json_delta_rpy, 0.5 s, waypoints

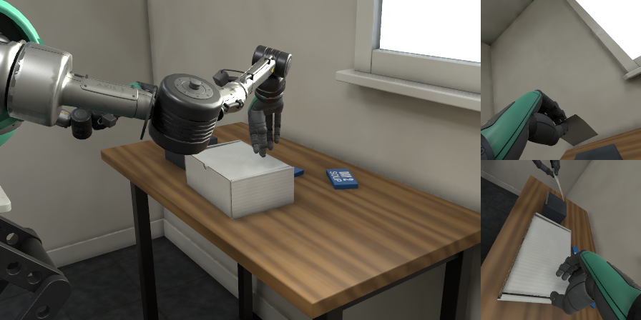R 605 -78 916, -2 -12 -99, 40 91 -12, 30, tips 15 24 124, 21 69 126, 4 69 125, -12 70 122, -28 72 109. L 541 288 957, 91 -1 -42, -41 -17 -89, 0, tips 15 -41 123, 21 -52 125, 4 -54 125, -13 -57 121, -28 -51 109. Base. Camera -55 -1026 1298, 51 79 -33, 84 -55 -2

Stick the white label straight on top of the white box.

{"right": {"position": {"x": 0.2, "y": 0.1, "z": -0.2}, "thumb": {"thumb_x": 0.1, "thumb_y": -0.3, "thumb_z": 0.1}, "index": {"index_x": 0.0, "index_y": 0.8, "index_z": -0.4}, "middle": {"middle_x": 0.0, "middle_y": -0.5, "middle_z": -0.5}, "ring": {"ring_x": 0.0, "ring_y": -0.1, "ring_z": 0.0}, "little": {"little_x": 0.2, "little_y": 0.7, "little_z": 0.0}}, "left": {"position": {"x": 1.5, "y": -36.8, "z": 3.5}, "rotation": {"roll": 0.4, "pitch": -0.3, "yaw": -0.2}, "thumb": {"thumb_x": 0.1, "thumb_y": -4.1, "thumb_z": -1.2}, "index": {"index_x": -0.6, "index_y": 4.3, "index_z": -1.8}, "middle": {"middle_x": 0.3, "middle_y": 2.3, "middle_z": -1.9}, "ring": {"ring_x": 0.0, "ring_y": -0.1, "ring_z": 0.0}, "little": {"little_x": 0.2, "little_y": 0.1, "little_z": 0.0}}, "base": {"forward": -0.3, "left": -0.2, "turn_left": 0.0}}
